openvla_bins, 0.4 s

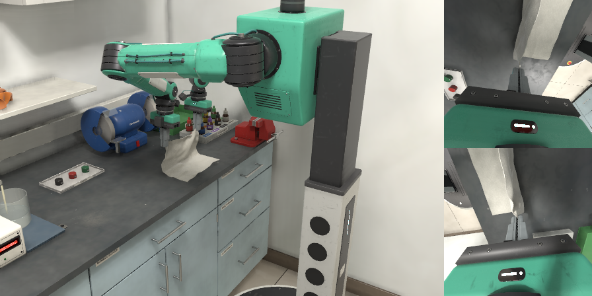R -105 -88 1985, -6 95 32, -85 -21 49, 2. L -222 -18 1815, -5 95 31, 84 21 -49, 2. Base. Camera 832, 1 -92 -39

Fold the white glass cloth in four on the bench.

92 146 159 128 128 128 0 93 145 160 129 128 128 0 128 128 128
